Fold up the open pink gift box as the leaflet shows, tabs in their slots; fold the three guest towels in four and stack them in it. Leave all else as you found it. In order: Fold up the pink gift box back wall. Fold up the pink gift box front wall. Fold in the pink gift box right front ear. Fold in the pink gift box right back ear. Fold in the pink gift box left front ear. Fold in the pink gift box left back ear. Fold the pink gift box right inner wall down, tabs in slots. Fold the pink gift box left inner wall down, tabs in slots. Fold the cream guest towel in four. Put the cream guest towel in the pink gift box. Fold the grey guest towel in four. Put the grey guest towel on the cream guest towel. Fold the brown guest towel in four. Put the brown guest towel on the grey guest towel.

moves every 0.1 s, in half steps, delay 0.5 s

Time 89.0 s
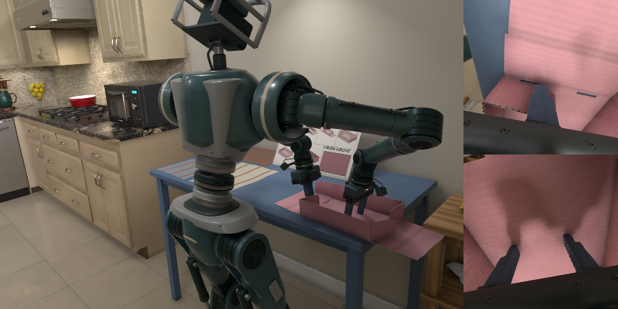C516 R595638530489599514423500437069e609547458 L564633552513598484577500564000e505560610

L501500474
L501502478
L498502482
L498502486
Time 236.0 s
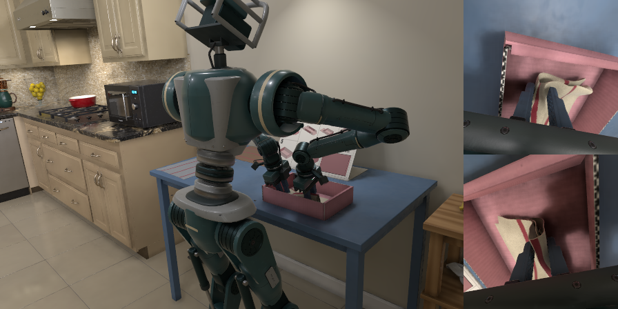C516 R565632557518594529430533437022e608552498 L543633576530594517566467567022e499558632

R490468487490500511500 L492468497490502511500
R496466487490498511506 L492466499491502509506
R509458495491498509500 L499458510493500509500
R520450503493500507506 L505448521493500507512
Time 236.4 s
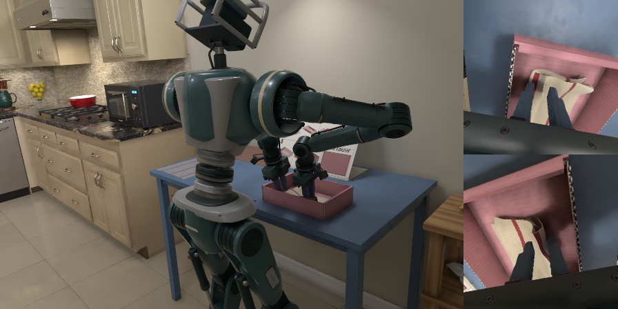C516 R562628554512597523428524435022e610548496 L541628574523597511569476568022e497555634

R527446506493500507500 L509444525493500507500
R527444506493500507507e503454480 L507446525493500507518
R527444506493500505500 L509446525493502507500
R526450505495498505500 L509450523495502507500
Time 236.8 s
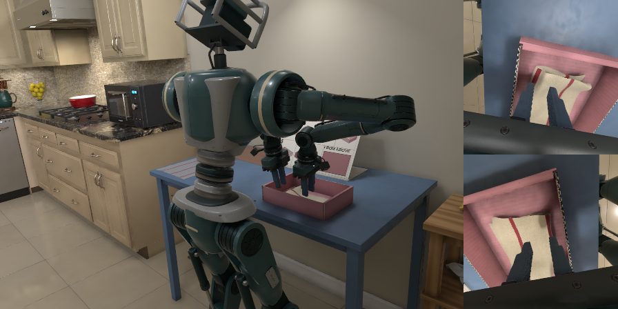C516 R561620552504599516427514433028e611542494 L539620575517599504571485569022e496550637

R516472502 L504470515
hold
hold
hold
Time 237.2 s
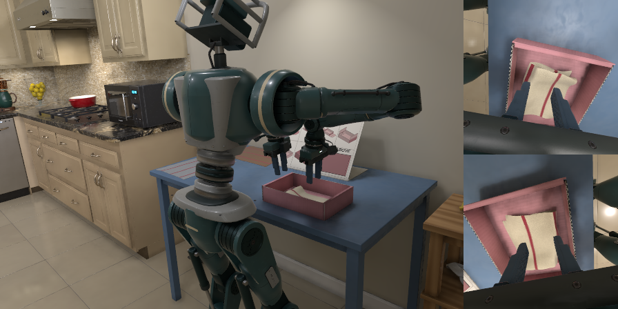C516 R567607553499599511427507432041e611532489 L541608580512599498572493569040e491542641

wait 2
B500502500
B500505500
B500508500
B500511500
